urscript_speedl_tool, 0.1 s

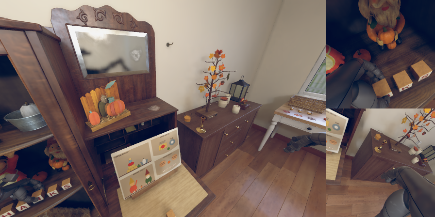R 418 280 200, 0 100 0, -7 0 100, 96, tips 15 -12 123, 21 106 124, 4 106 125, -13 107 122, -28 104 102. L -590 592 274, 36 93 6, 50 -14 -85, 30, tips 15 -25 124, 23 -70 125, 6 -70 125, -10 -42 56, -22 -42 51. Base. Camera 746, 0 45 89, 100 0 0

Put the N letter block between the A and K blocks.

speedl(in_tool([0.000, 0.000, 0.000, 0.00, 0.00, 0.00]), a=5) # right
rq_move(0) # right
set_thumb([0.000, 0.000, 0.000]) # right
set_index([0.000, 0.000, 0.000]) # right
set_middle([0.000, 0.000, 0.000]) # right
set_ring([0.000, 0.000, 0.000]) # right
set_little([0.000, 0.000, 0.000]) # right
speedl(in_tool([-0.009, 0.000, 0.020, 0.00, 0.00, 0.00]), a=5) # left
rq_move(215) # left
set_thumb([0.000, 0.000, 0.000]) # left
set_index([0.000, 0.000, 0.000]) # left
set_middle([0.000, 0.000, 0.000]) # left
set_ring([0.000, 0.000, 0.000]) # left
set_little([0.000, 0.000, 0.000]) # left
set_base([0.000, 0.000, 0.00])
